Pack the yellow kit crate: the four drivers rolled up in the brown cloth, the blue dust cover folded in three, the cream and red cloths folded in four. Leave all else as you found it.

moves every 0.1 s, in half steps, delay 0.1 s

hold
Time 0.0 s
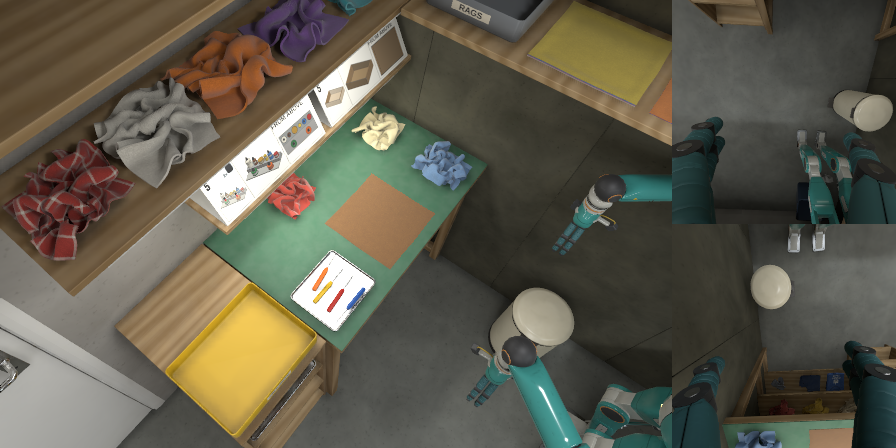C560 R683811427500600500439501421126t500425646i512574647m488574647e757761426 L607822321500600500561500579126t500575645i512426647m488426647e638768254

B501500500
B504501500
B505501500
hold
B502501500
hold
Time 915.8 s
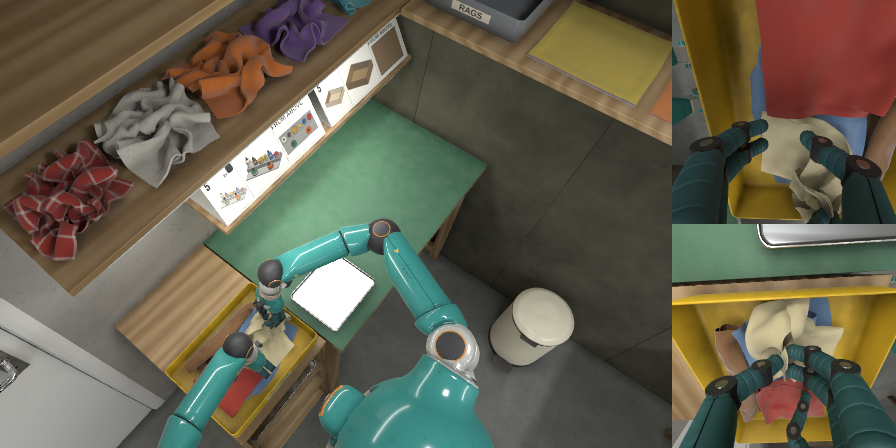C560 R457836366487598484579500439001t500491644i512510646m488508645e535765395 L452844335508599510421500562034t500526646i512475647m488475647e424769261

R499500502 L506516509
L502508504
hold
hold
hold
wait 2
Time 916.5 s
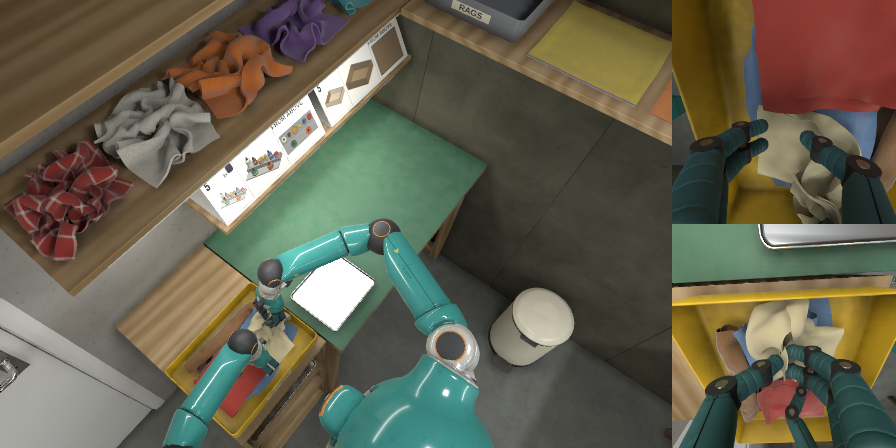C560 R457836366487598484579500439001t500491644i512510646m488508645e535765395 L454847338508599510421500562034t500526646i512475647m488475647e425771264

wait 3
L502504501497500500500
L502508501496500502500
L503510502496500502500
L503510502496500502500
L503510502496500502500
L502512501496500502500
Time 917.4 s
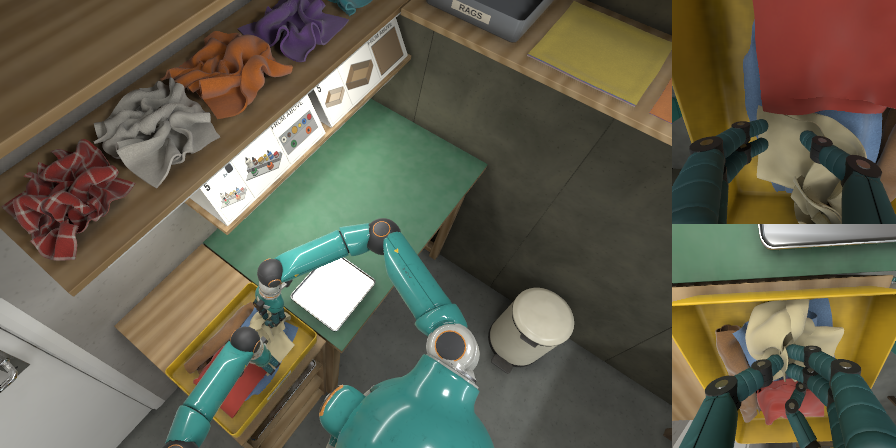C560 R457836366487598484579500439001t500491644i512510646m488508645e535765395 L454849338506600507421501562034t500526646i512475647m488475647e427771266

L502512501496498502500
L503510500496498502500
L503506502496500502500
L502504501
Le500494503
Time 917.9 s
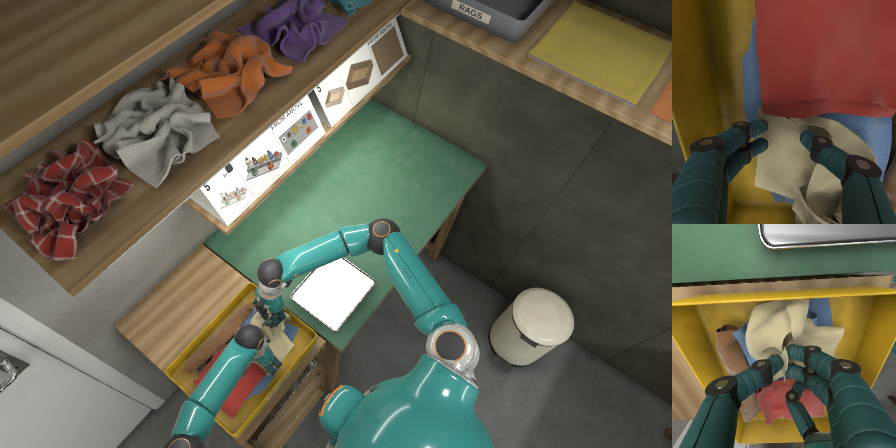C560 R457836366487598484579500439001t500491644i512510646m488508645e535765395 L455851339504600503421502561034t500526646i512475647m488475647e428773269

hold
hold
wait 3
L500502500
L500504500
L500504500
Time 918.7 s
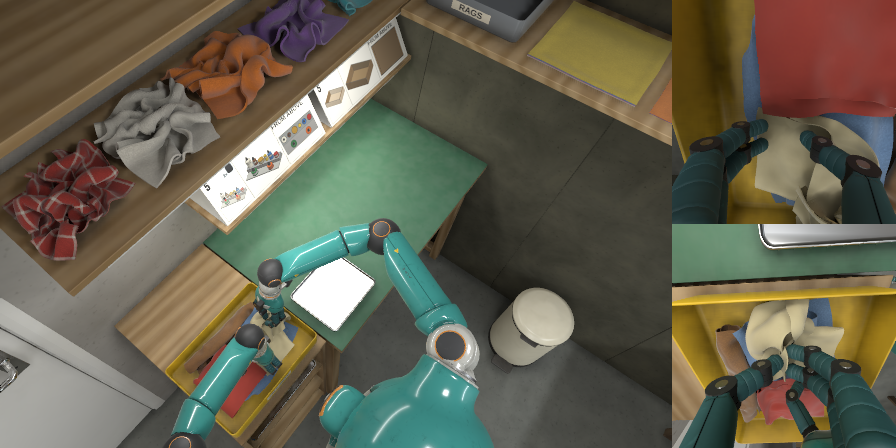C560 R457836366487598484579500439001t500491644i512510646m488508645e535765395 L455852339504600503421502561034t500526646i512475647m488475647e429772270

L500504500
L500504500
L502504501
L502504501t500499500i500501500m500501500
L500504500t500495499i500504499m500504499
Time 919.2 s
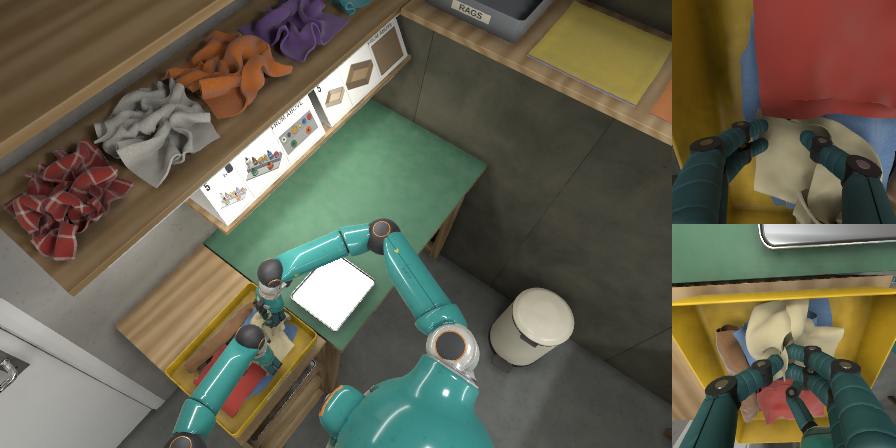C560 R457836366487598484579500439001t500491644i512510646m488508645e535765395 L455853339504600503421502561034t500526646i512475647m488475647e429772270

Lt500491497i500507498m500507498
Lt500489497i500508498m500508498
Lt500493498
L500502500t500498500i500502500m500502500
Lt500501501
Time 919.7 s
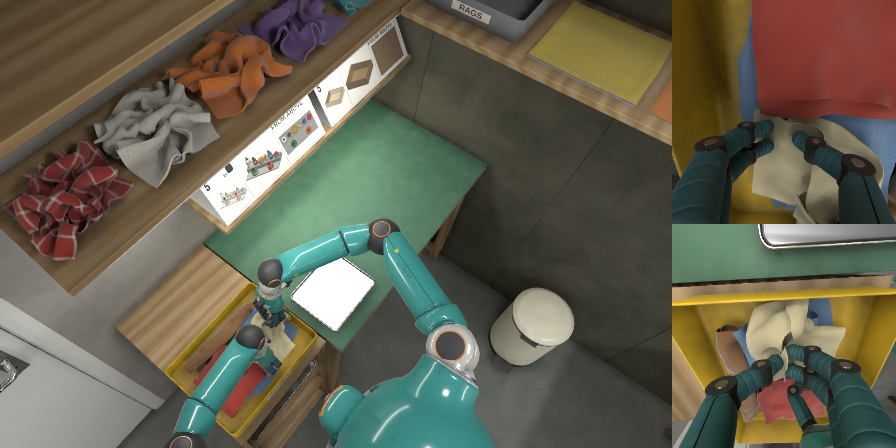C560 R457836366487598484579500439001t500491644i512510646m488508645e535765395 L455853339504600503421502561017t500516643i512482645m488483645e429773270

L500502500
Lt500502501i500499501m500499501
L500504500t500502501
hold
L500502500t500503501
hold
Li500499500m500499500
Lt500503502i500499501
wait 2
Lt500499500i500503499m500503499
Lt500495498i500506498m500506498
L500502500t500493498i500507498m500508498
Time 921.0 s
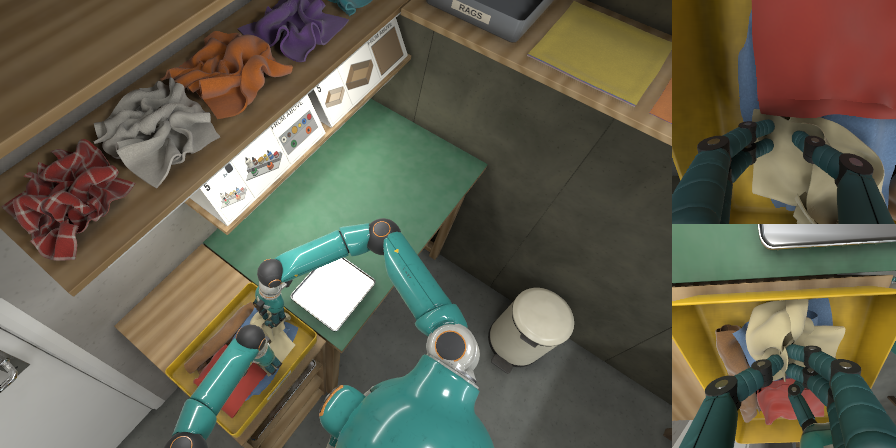C560 R457836366487598484579500439001t500491644i512510646m488508645e535765395 L455853339504600503421501561017t500517644i512482646m488482646e429773270

hold
Lt500495499i500504499
Lt500496499i500503499m500503500
L500502500
Lt500500501i500501501m500501501
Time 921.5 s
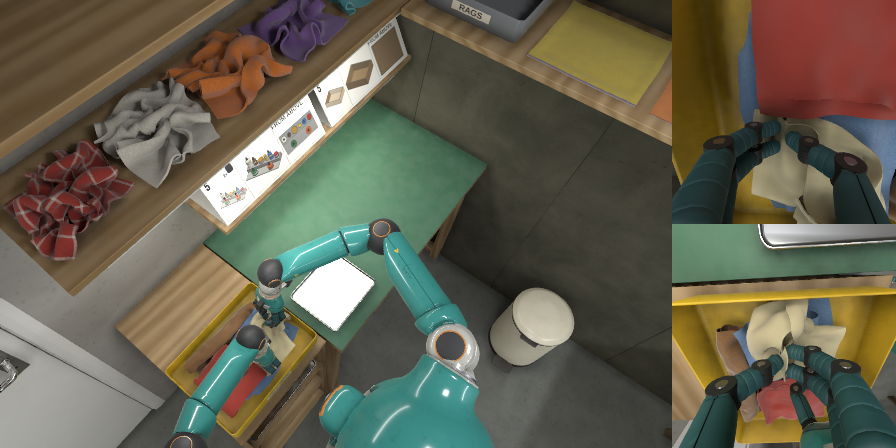C560 R457836366487598484579500439001t500491644i512510646m488508645e535765395 L455854339504600503421502561003t500510642i512489644m488489644e429773270

L500502500t500502502i500499501m500499501
L500502500t500503502
L500504500i500499501m500499501
hold
Lt500503502i500499501m500499501
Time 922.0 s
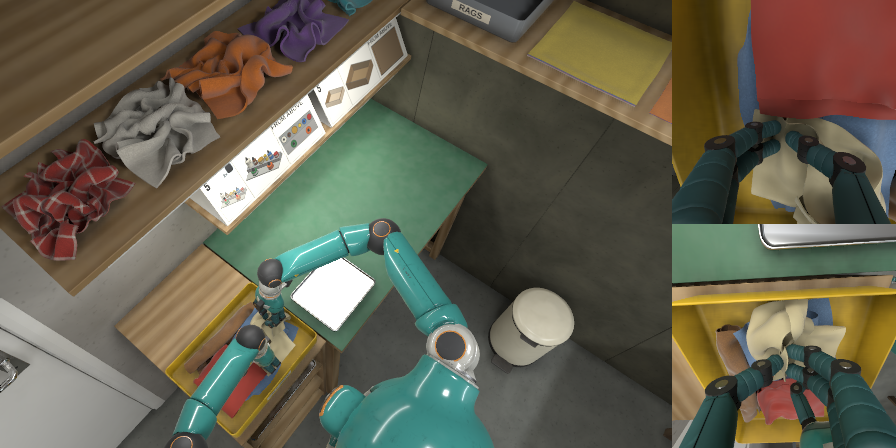C560 R457836366487598484579500439001t500491644i512510646m488508645e535765395 L455854339504600503421501561004t500510643i512489645m488489645e429773270

L500502500t500504502i500498501m500498501
Lt500505502i500497501m500497501
Lt500505502
Lt500506502i500497501
Li500497501
Lt500506502
Lt500506502
Lt500507503i500497501m500499500
L497502500t500507503
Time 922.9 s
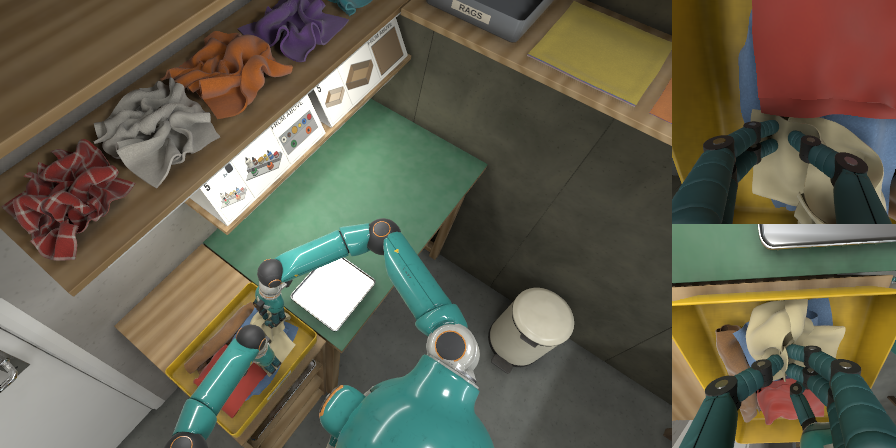C560 R457836366487598484579500439001t500491644i512510646m488508645e535765395 L455853339504600503421502561010t500513644i512486646m488486647e429773270

L497500500500500497500t500510503i500495501m500497500
L497498500498500496500
L497496500t500511501i500496500m500495500
L497498500498500499500
L499498502
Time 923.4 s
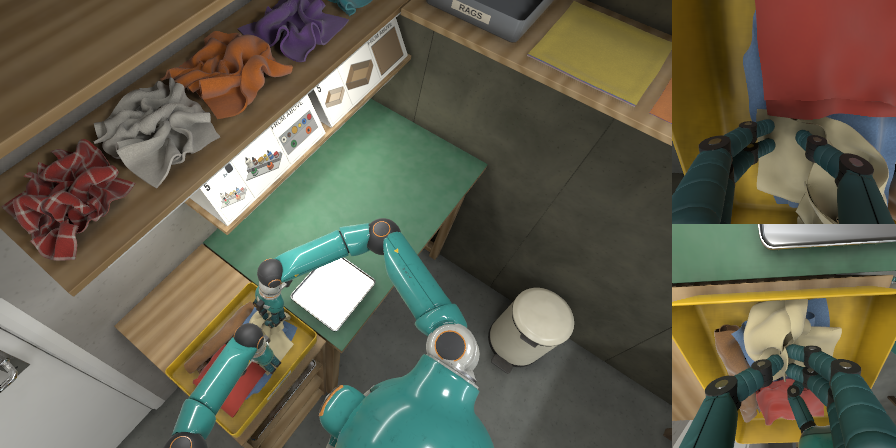C560 R457836366487598484579500439001t500491644i512510646m488508645e535765395 L455853339506600502421503561024t500523647i512481647m488482647e429773270

hold
Lt500504499i500497499m500497500
Lt500502499m500497500
L499500502t500503499i500495500m500494500
Lt500499499m500496500
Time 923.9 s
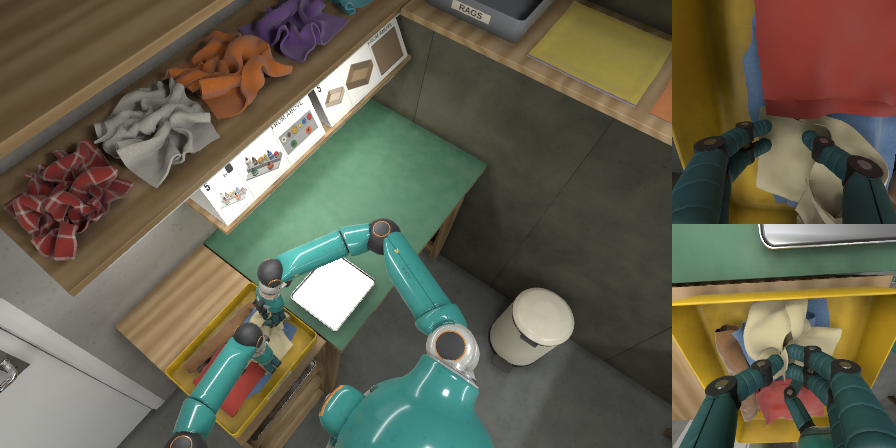C560 R457836366487598484579500439001t500491644i512510646m488508645e535765395 L455852339506600502421504561033t500528646i512478646m488479647e429773270

L499500502t500500499i500495501m500495500
L498502503i500496500
L498504503t500501500m500497500
L499506502
L500506500i500499500
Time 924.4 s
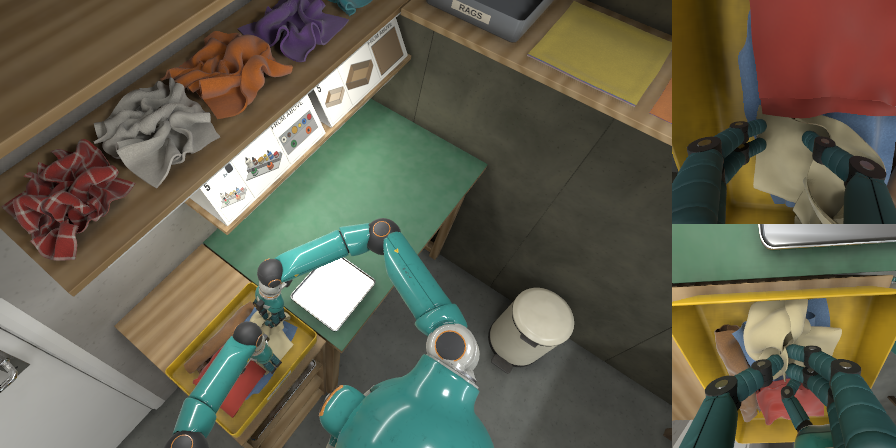C560 R457836366487598484579500439001t500491644i512510646m488508645e535765395 L454853340506600502421504561038t500529645i512473647m488473647e429773271

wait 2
Lt500501501
L500504500
Lt500502501
hold
L501506498
hold
Lt500500501i500501500m500501500
L501504498t500495499i500505499m500505499
L502504497t500490497i500508498m500508498
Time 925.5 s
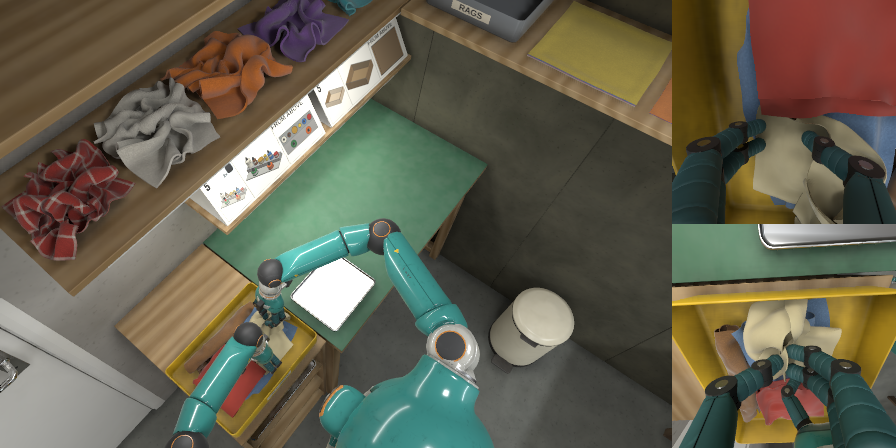C560 R457836366487598484579500439001t500491644i512510646m488508645e535765395 L454853340506600502421503561038t500528645i512473647m488472647e429773271

L505506496t500486496i500511497m500511497
L505504496t500492498i500506499m500506499
L505502496t500503502i500499501m500499501
L504502495t500502502i500499501m500499501
L504504495t500496500i500504500m500504500
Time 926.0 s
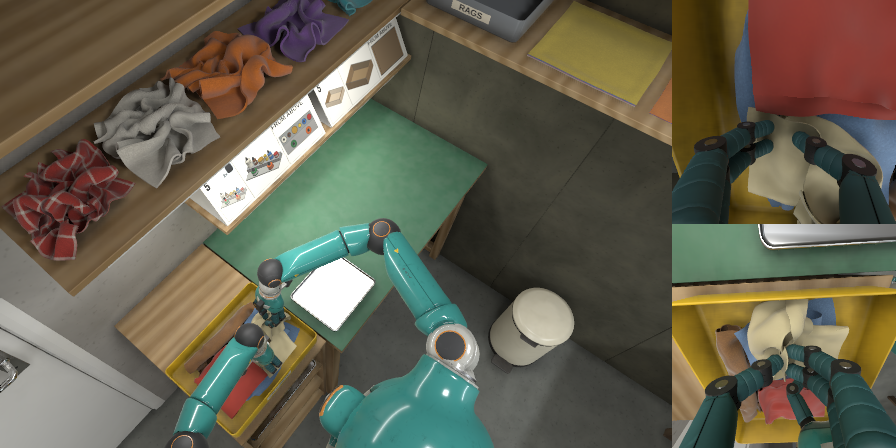C560 R457836366487598484579500439001t500491644i512510646m488508645e535765395 L455854339506600502421504561021t500519643i512481645m488480645e429773270

Lt500491497i500508498m500508498
L505504496t500491497i500508498m500508498
L505504496t500492498i500507498m500507498
L504502498
L504502498t500496500i500504500m500504500
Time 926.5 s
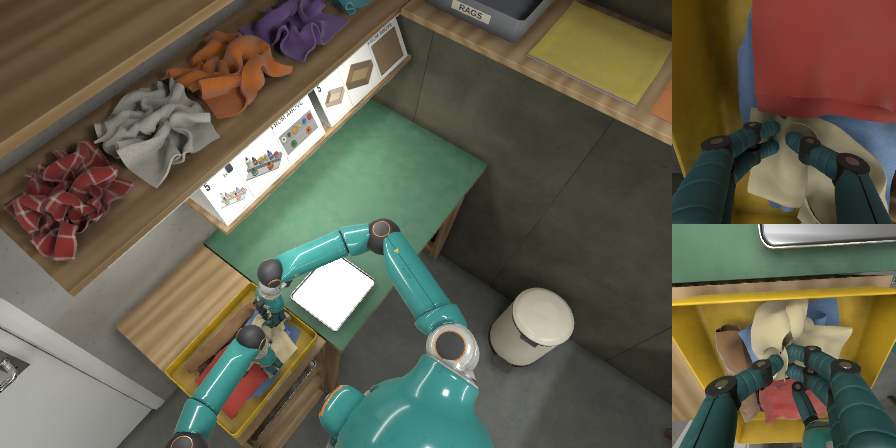C560 R457836366487598484579500439001t500491644i512510646m488508645e535765395 L456854338506600502421504561004t500510641i512489644m488488644e429774270

L504504498t500497500i500504500m500504500
L502504497t500496500
Lt500495499i500504499m500504499
L501504498
Lt500498499i500502500m500502500
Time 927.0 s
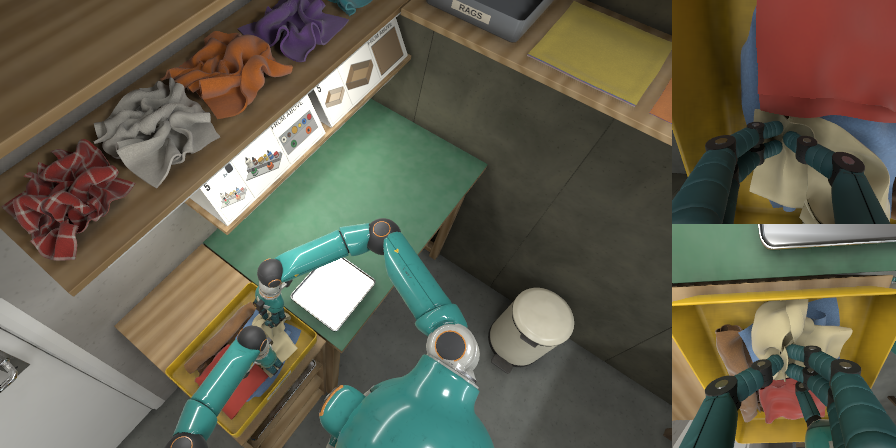C560 R457836366487598484579500439001t500491644i512510646m488508645e535765395 L457854338506600502421504561000t500508642i512491644m488492644e429774270

Lt500500501i500501501m500500501
Lt500502502i500499502m500498502
L501500498t500503502i500498502
L501500498t500501501i500500501m500499501
L500500500t500498500i500502500m500502500
Lt500497499i500503499m500503499
hold
Lt500497499i500503499
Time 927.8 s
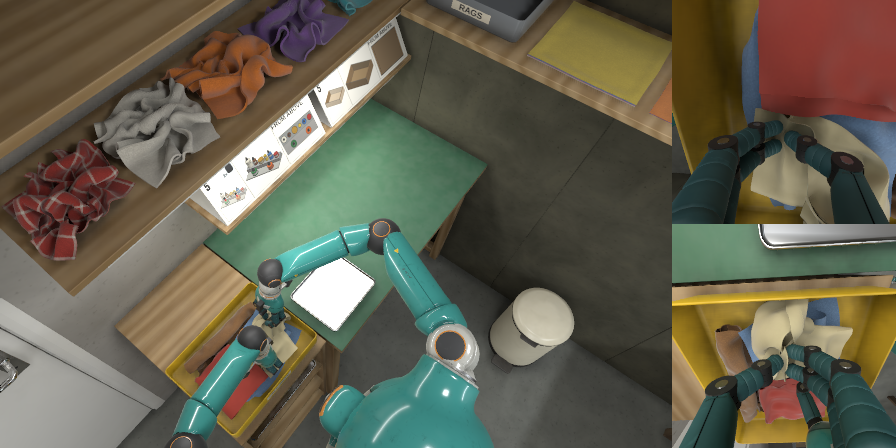C560 R457836366487598484579500439001t500491644i512510646m488508645e535765395 L457854338506600502421504561000t500509644i512491645m488492645e429773270

hold
hold
Lt500496499i500504499m500503499
Lt500491496i500508497m500507497
Lt500487494i500511496m500510496
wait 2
Lt500490495i500512495
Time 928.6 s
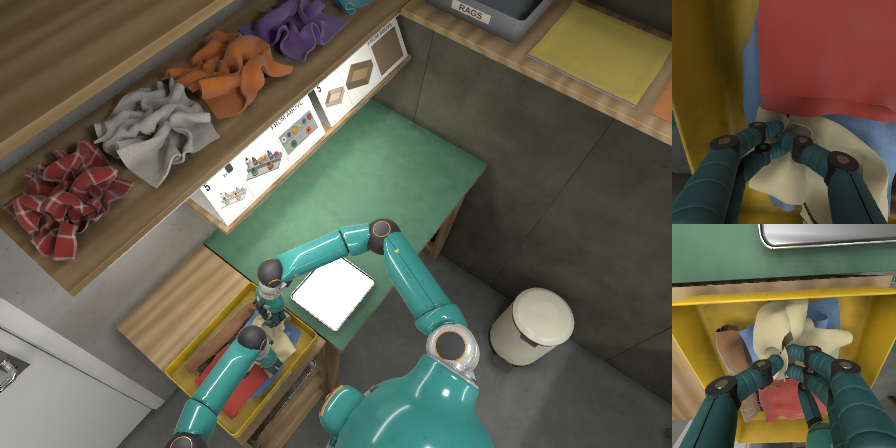C560 R457836366487598484579500439001t500491644i512510646m488508645e535765395 L457853338506600502421504561000t500504642i512492646m488498643e429773270

Lm500505498
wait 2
R502498501 L499498502
R500494503 L500494503
R500488503 L504488505
R500486503 L505484506
R500486503 L504482505
R500486503 L502482504
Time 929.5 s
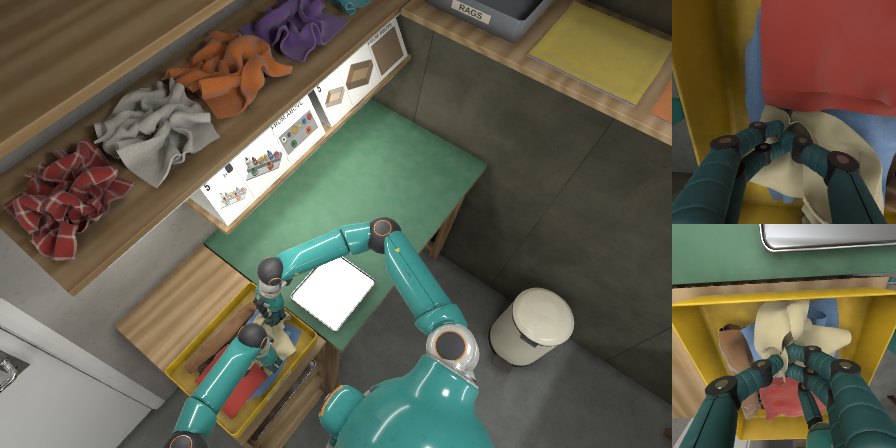C560 R458834367487598484579500439001t500491644i512510646m488508645e536764396 L458851339506600502421504561000t500504643i512492646m488499643e429772270

R499486504 L500480503
R501486506 L502480501
R501486506 L500480500
R502486504 L501482498
R501486506 L501482498
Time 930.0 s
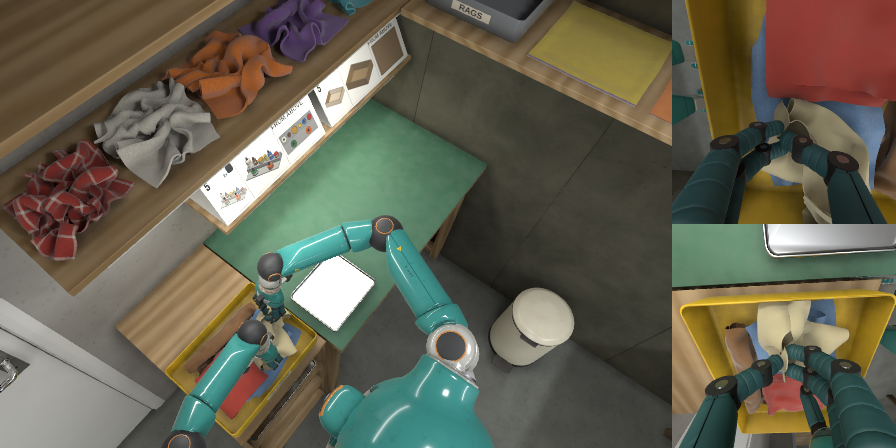C560 R458830368487598484579500439001t500491644i512510646m488508645e536762396 L458846339506600502421504561000t500504643i512492646m488499643e429769270

R501488506 L501482498
R502490504 L500484500
R502492504 L500490500
L500494500
hold
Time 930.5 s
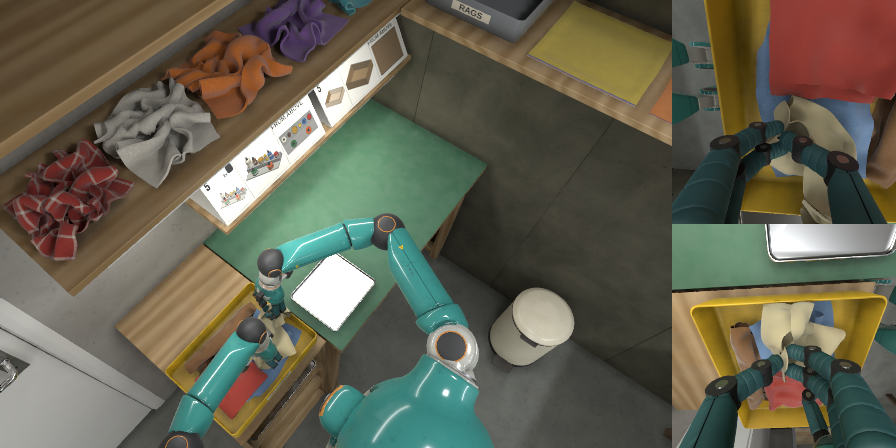C560 R458827369487598484579500439001t500491644i512510646m488508645e537760396 L458842339506600502421504561000t500504643i512492646m488499643e428767270

hold
hold
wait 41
R499496502 L501492498502502501500
R498490503501500498500 L503482500
R497482508502502497500 L503472500503502500500
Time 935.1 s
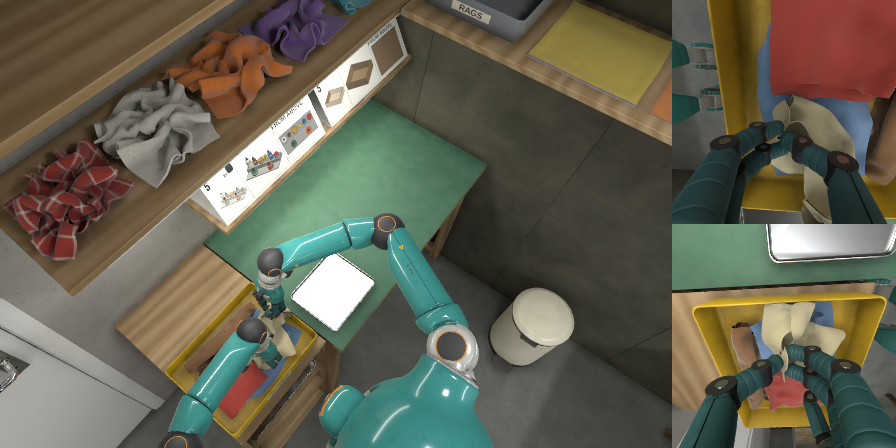C560 R458826369487598484579500439001t500491644i512510646m488508645e537760396 L458840339506600502421503562000t500504643i512492646m488499643e428766270

R496478509 L503466500503504500500
R496476509502502497500 L503462500502504501500
R497476510 L506460499502504501500
R496474509504502498500 L508460499503504500500
R496474509 L506462499503504500500
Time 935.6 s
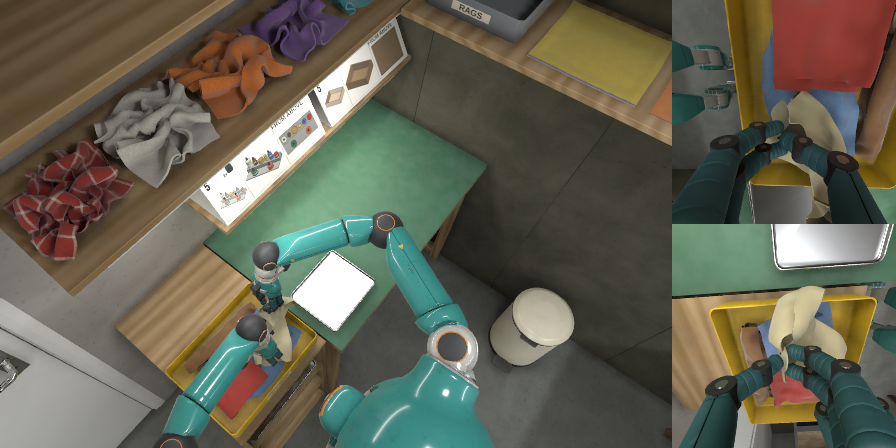C560 R457820372489598486578499437001t500491644i512510646m488508645e536757396 L459830339506600505424501564000t500504642i512492646m488499643e427761269

R497474508502500497500 L506462499503504500500
R496474509502502497500 L507462500502504501500
R495472506502502497500 L507462500503504502500
R495472506504502498500 L507462497502504501500
R495470506 L507460497500504500500
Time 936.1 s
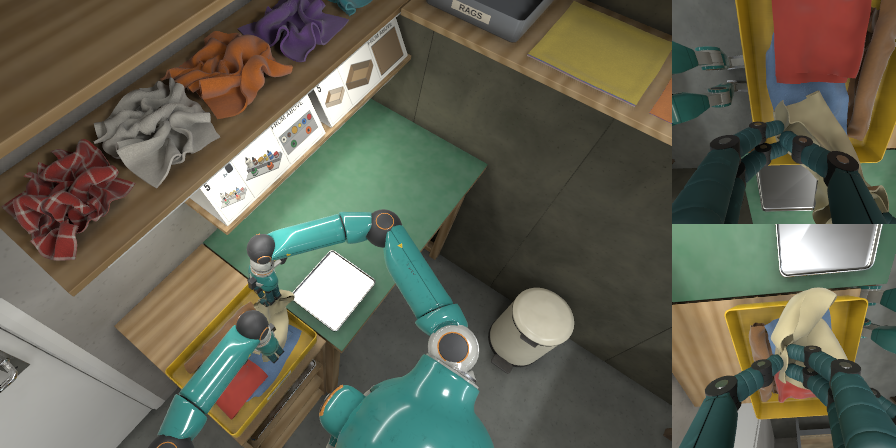C560 R456813374492599489577499436001t500491644i512510646m488508645e534753394 L461820339505600507426499567000t500504643i512492646m488499643e427755268

R496472505503504500500 L508462499500504500500
R498470506503506500500 L511464498500504500500
R497468508503506500500 L511462498500504500500
R495468506503504500500 L511462498500504500500
R496468505504504498500 L511464498500504500500
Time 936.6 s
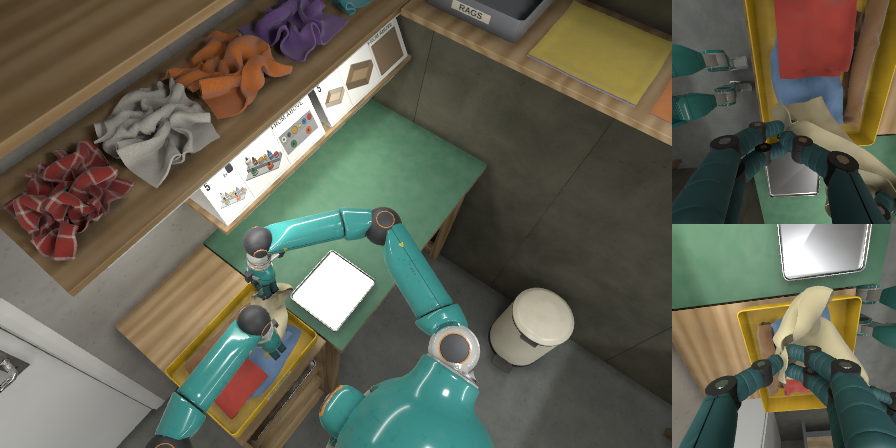C560 R455805376492599492574501433001t500491644i512510646m488508645e533749394 L464809338505600507428499570000t500504642i512492646m488499643e427750267

R498468503506504499500 L513462499500504500500
R496468505504504501500 L512464497500504500500
R496468505503504500500 L512464497500504500500
R498468503503506500500 L511462498500504500500t500490495
R496466502503506500500 L510462500500504500500
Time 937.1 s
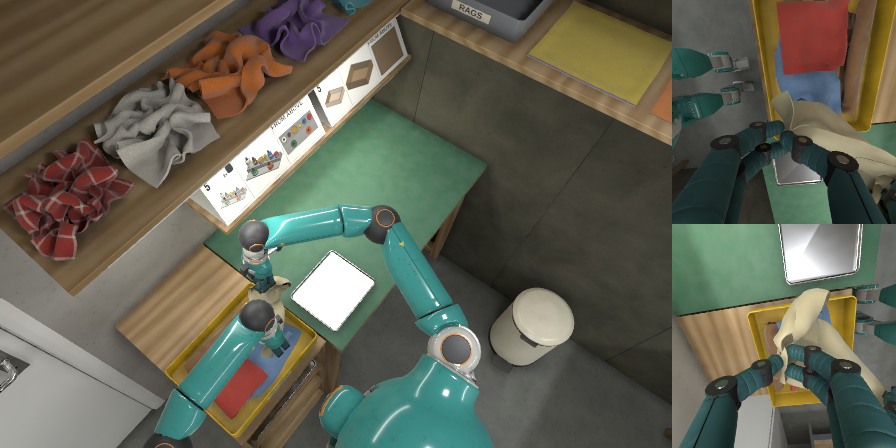C560 R454796377492600495572503430001t500491644i512510646m488508645e532744392 L467799338505600507431498573000t500504642i512492646m488499643e428744268

R496466502504504501500e497474490 L511464498500504500500i500512495
R496468502504504501500 L513464499
R498468503506504499500 L511462498502502501500
R499470502504504498500 L511464498500502503500
R496466502504504501500 L510462497500502503500
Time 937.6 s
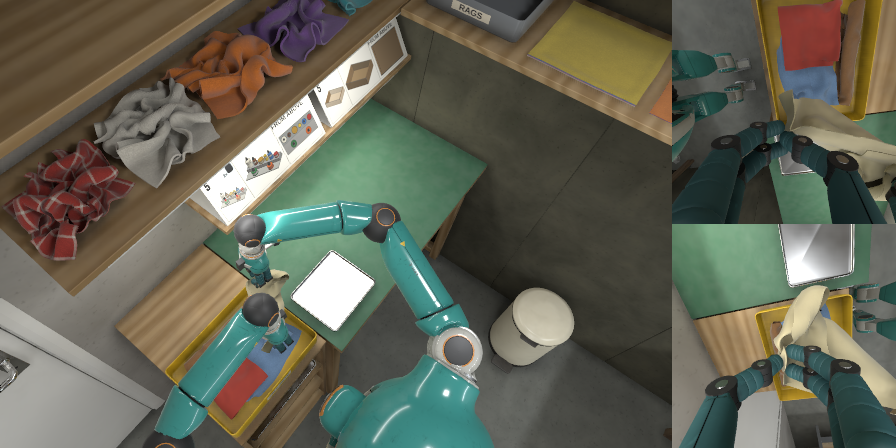C560 R453787378492600500569505428001t500491644i512510646m488509645e531738390 L470789337505600508433497574000t500504643i512493646m488499643e430739268

R496466502504504501500t500514493 L510460500502502501500
R499468502506504499500 L508462499502502501500
R499468502506504499500m500490496 L508462499
R497468500504504501500 L508464499502502501500
R497474500504504501500 L508470499
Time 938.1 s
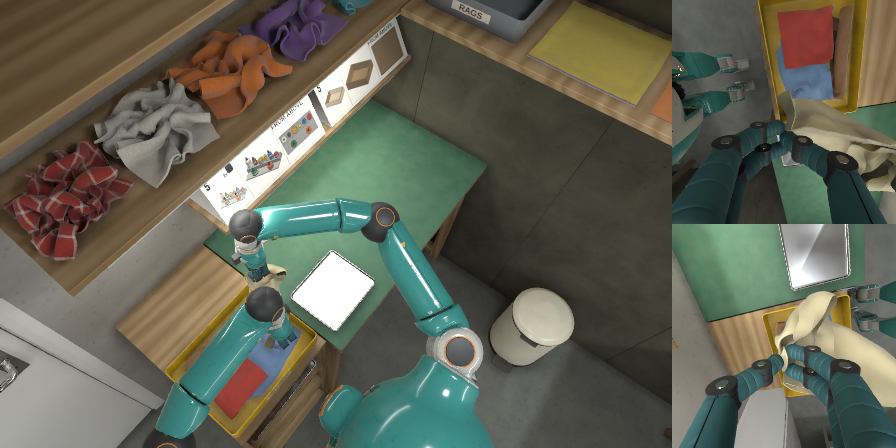C560 R453778378492600504566508425000t500491644i512510646m488508645e530733387 L472778337503600509435495576000t500504643i512493646m488499643e433733269

R500480500504504501500 L506478499
R500490500
Ri500489495
L500500500499500502500
Lm500505498
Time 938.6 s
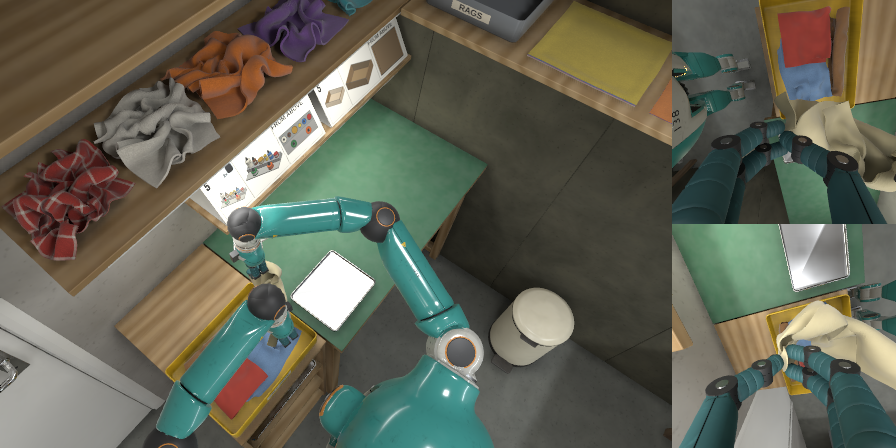C560 R453774379492599506564510424000t500491644i512510646m488508645e529731386 L473775337503600509435495576000t500504643i512493646m488499643e434730269

hold
hold
Lt500489495
hold
hold
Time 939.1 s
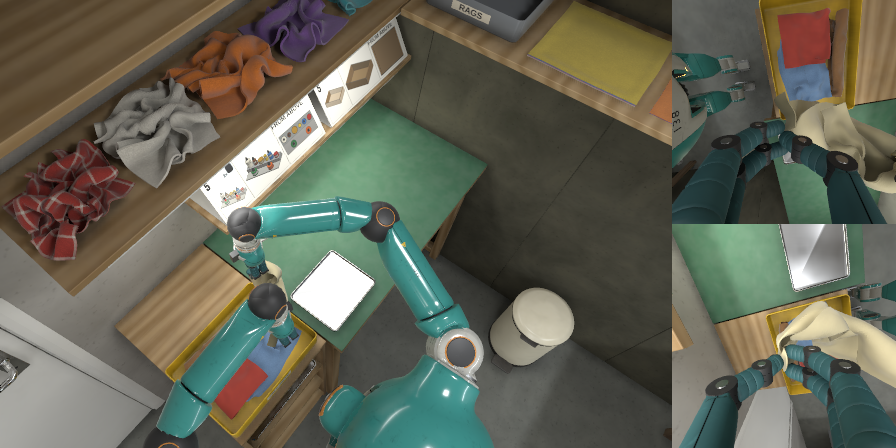C560 R452774378492599506564510424000t500491644i512509645m488508645e529731386 L473774337502600509435495576000t500504643i512493646m488498643e434730269

Li500513494m500506497
hold
hold
hold
hold
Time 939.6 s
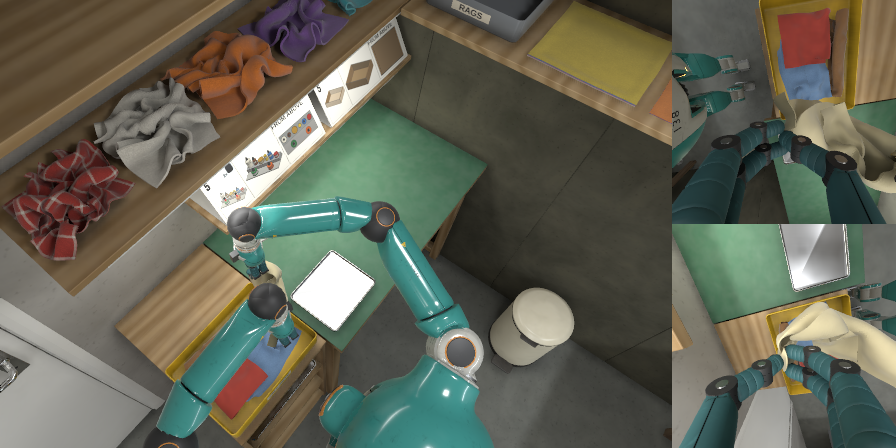C560 R452774378492599506564510424000t500491644i512509645m488508645e529731386 L473775337502600509435495576000t500503643i512492646m488498643e434730269

hold
hold
hold
hold
hold
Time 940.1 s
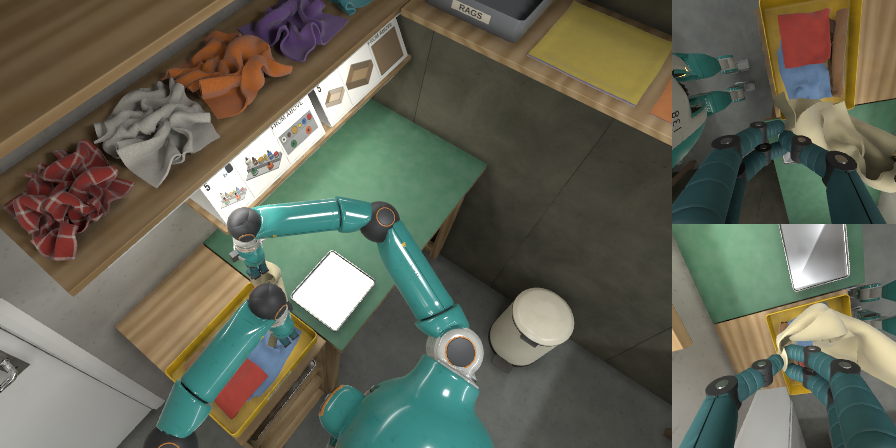C560 R453774378492599506564510424000t500491644i512509645m488508645e529731386 L473775337502600509435495576000t500503643i512492646m488498643e434730269

hold
hold
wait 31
B500499500
B500497500
B500495500
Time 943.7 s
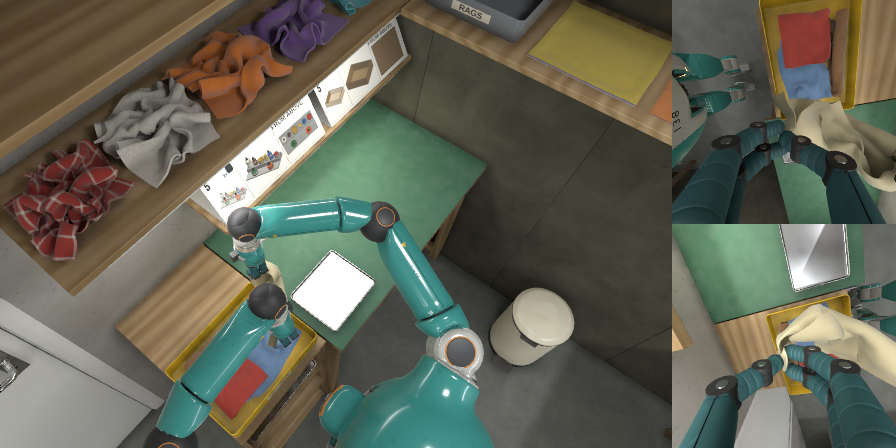C560 R453774379492599507564510424000t500491644i512509645m488508645e529731386 L473774337502600509435495576000t500503643i512492646m488498643e434730269

B501492500
B501489500
L500500503 B501486500
B501483500
B501480500
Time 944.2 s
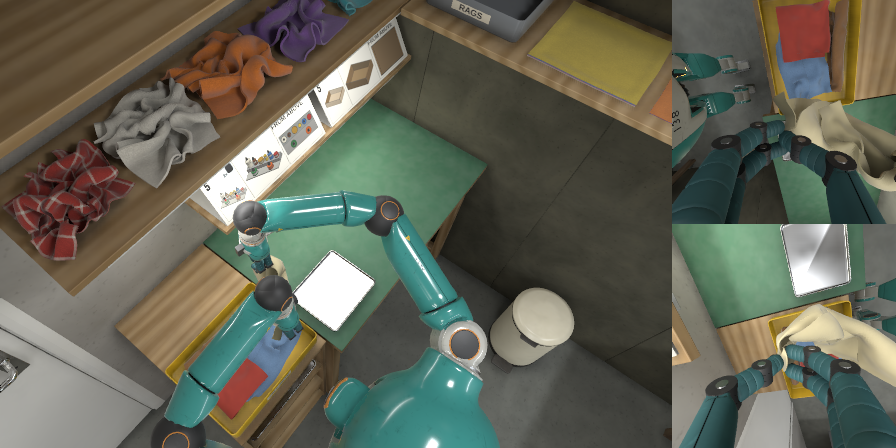C560 R456774383492599507564510424000t500491644i512509645m488508645e532731390 L477775342503600509435495576000t500503643i512492646m488498643e437730273

B501477500
B501475500
B502473500
B502471500
B502469500
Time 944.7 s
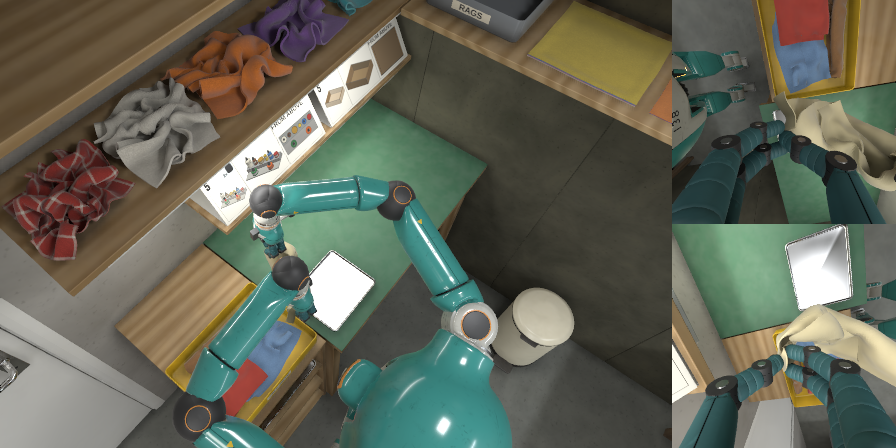C560 R463774394492599507564510424000t500491644i512509645m488508645e539731401 L484774353502600509435495576000t500503643i512492646m488498643e444730284

B502468500
B502466501
B502464501
B502463500
B502463500
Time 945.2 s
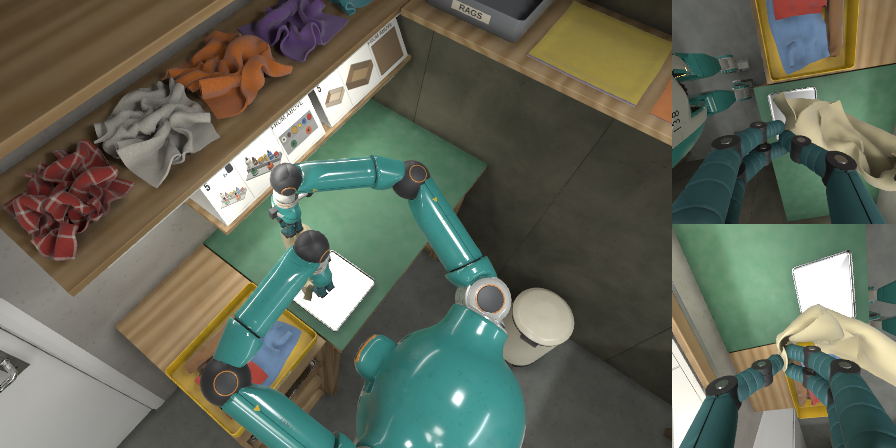C560 R474774410492599507564510424000t500491644i512509645m488508645e549731416 L495774368502600509435495576000t500503643i512492646m488498643e454730299

B502462500
B502461500
B503460500
B503460500
B502461500
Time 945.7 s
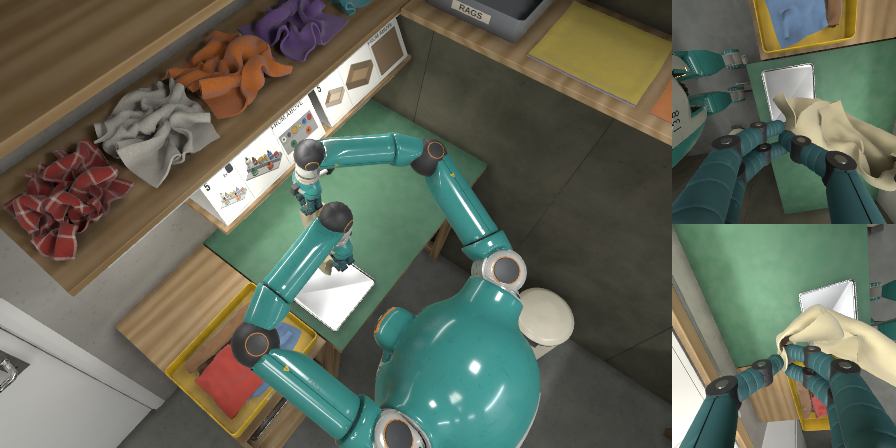C560 R486774427492599507564510424000t500491644i512509645m488508645e561731433 L507774386502600509435495576000t500503643i512492646m488498643e466730316

B502461500
B502462500
B502463500
B502464500
B502465501
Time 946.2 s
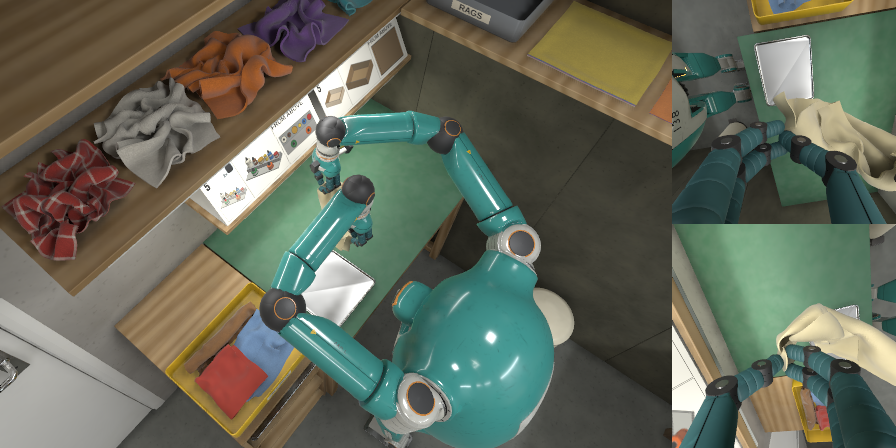C560 R498774445492599506564510424000t500491644i512509645m488508645e573731450 L519774403502600509435495576000t500503643i512492646m488498643e478730334

B502466501
B502468500
B502470500
B502472500
B502474500
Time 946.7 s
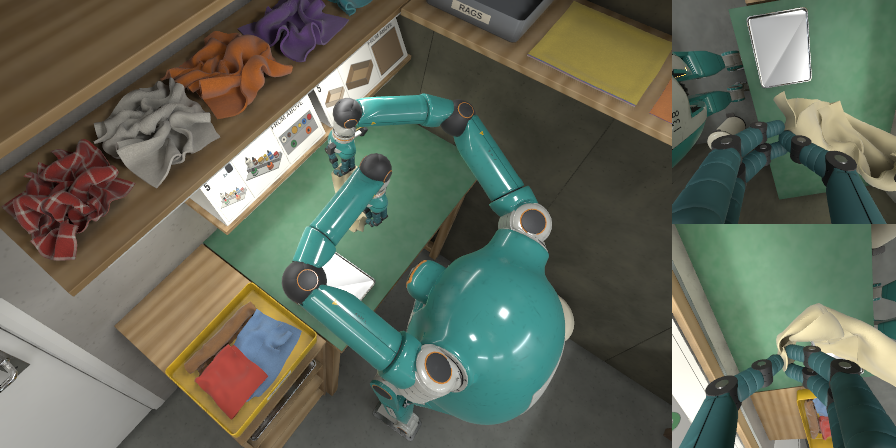C560 R508774459492599506565510424000t500491644i512509645m488508645e583731465 L529774418502600509435495576000t500503643i512492646m488498643e489730348

B501476500
B501479500
B501482500
B501484500
B501487500
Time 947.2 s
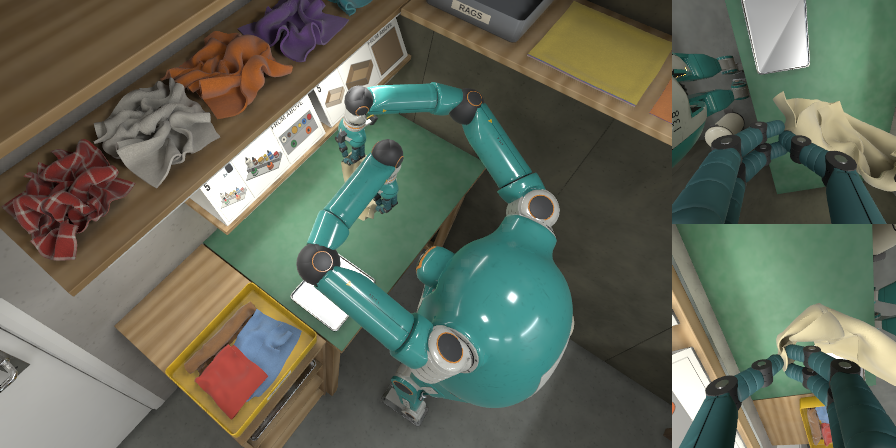C560 R514774469492599506564510424000t500491644i512509645m488508645e590731476 L535774428502600509435495576000t500503643i512492646m488498643e496730359

B501490500
B500493500
B500496500
hold
hold
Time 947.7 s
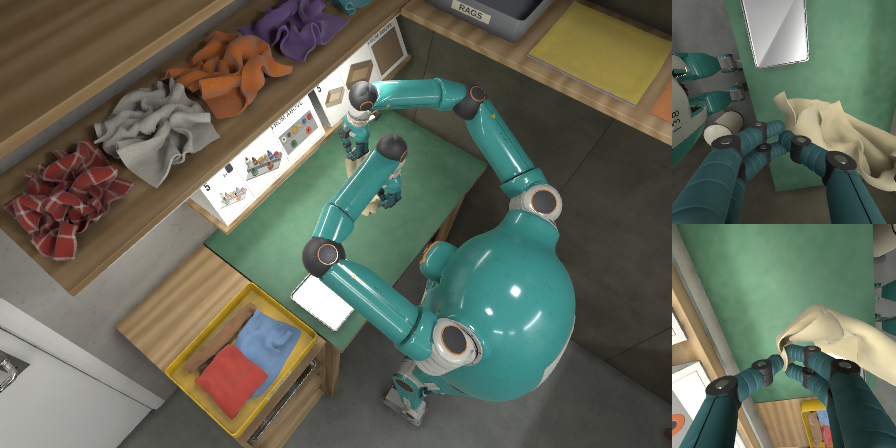C560 R517774472492599506564510424000t500491644i512509645m488508645e593731480 L538774431502600509435495576000t500503643i512492646m488498643e498730363

hold
hold
hold
hold
hold
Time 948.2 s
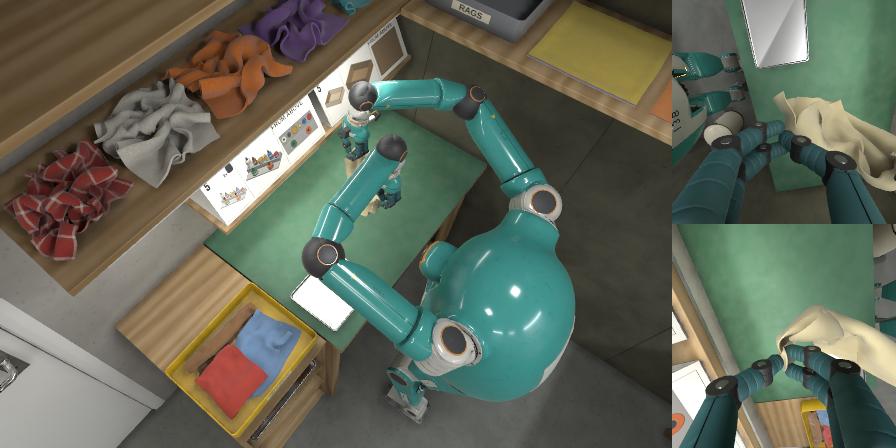C560 R516774472492599506564510424000t500491644i512509645m488508645e593731480 L537774431502600509435495576000t500503643i512492646m488498643e498730363

hold
hold
hold
hold
R502502504 L502502497500498500500
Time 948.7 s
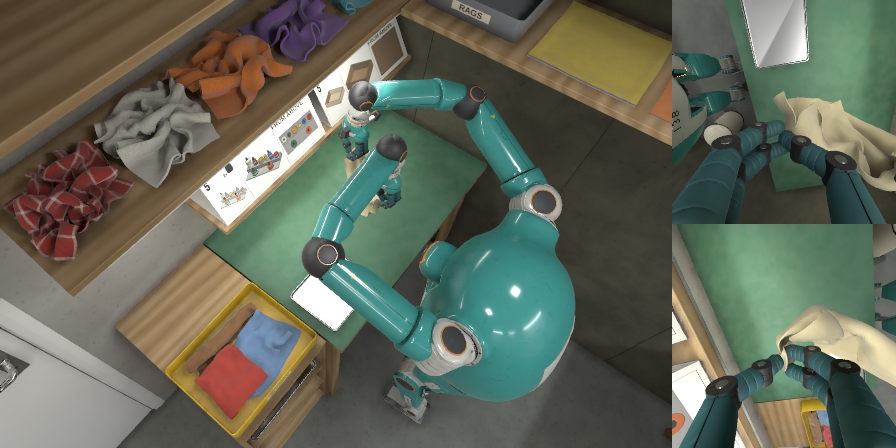C560 R516774472492599506565510424000t500491644i512509645m488508645e593731480 L537774431502600509435495576000t500503643i512493646m488498643e498730363

R507502507 L505502496
R509502509500502500500 L505502496498496499500
R509502509 L508502496498496499500
R509502509 L506502495498496499500
R507502507 L506502495500496500500
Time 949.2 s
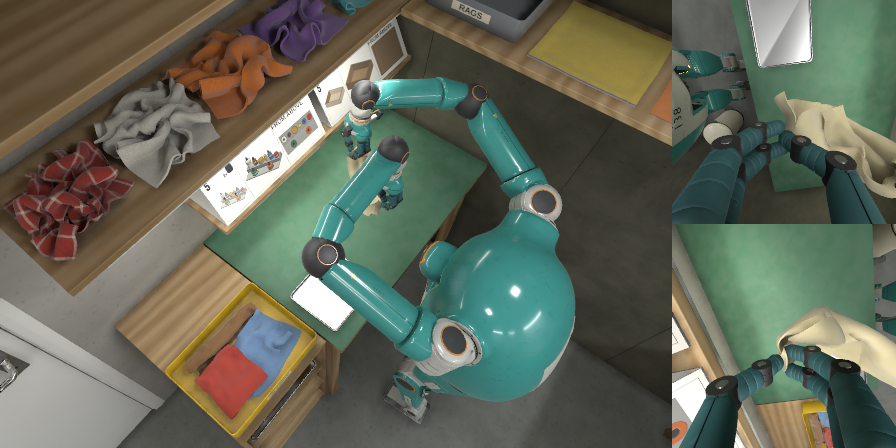C560 R518775474492599507564510424000t500491644i512509645m488508645e595731481 L539775430503600508433496574000t500503643i512493646m488498643e498730363

R507504507 L505502496500496500500
R507504507500502500500 L505502496500496497500
R507502510 L506504495500496497500
R507502510 L506504495500496500500
R507502507 L505502496500496500500
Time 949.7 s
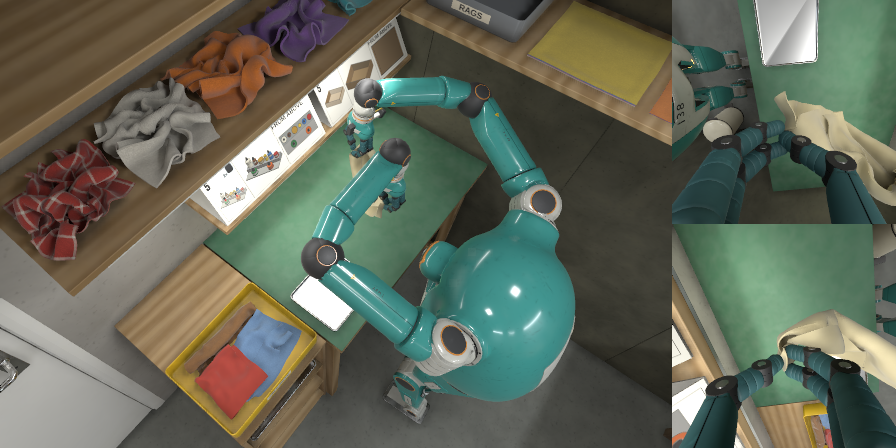C560 R520776476492599507563510423000t500491644i512509645m488508645e597732483 L540776428504600508430497571000t500503643i512493646m488498643e498730362

R507502507500502500500 L507502497498496499500
R509502509 L507502497498496499500
R509502509 L505502496500496500500
R507502507 L505502496500496500500
R507502507500502500500 L505502496498496499500
